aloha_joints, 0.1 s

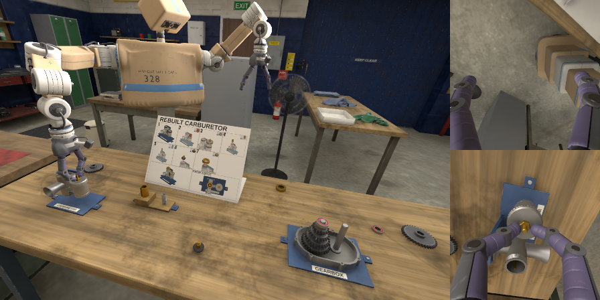R joints 92 32 -109 60 -75 10 145, 478 -360 130, 0 0 -100, 90 -43 0, 11, tips 0 -13 145, 0 15 145. L joints -18 139 33 109 -77 44 -133, 326 391 392, 0 0 -100, 0 -100 0, 126, tips 0 75 146, 0 -74 147. Torso joints 610. Base. Camera 1206 -118 544, -83 35 -44, 36 93 5
[-0.315, 2.420, 0.568, 1.905, -1.337, 0.770, -2.324, 1.00, 0.000, 0.075, 0.146, 0.000, -0.074, 0.147, 1.604, 0.560, -1.895, 1.049, -1.308, 0.176, 2.525, 0.09, 0.000, -0.013, 0.145, 0.000, 0.015, 0.145, 0.610, 0.000, 0.000, 0.000]

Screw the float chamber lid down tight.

[-0.308, 2.426, 0.567, 1.897, -1.344, 0.781, -2.334, 1.00, 0.000, 0.075, 0.146, 0.000, -0.074, 0.147, 1.681, 0.545, -2.055, 1.102, -1.220, 0.274, 2.156, 0.10, 0.000, -0.016, 0.145, 0.000, 0.015, 0.145, 0.606, 0.000, 0.000, 0.000]
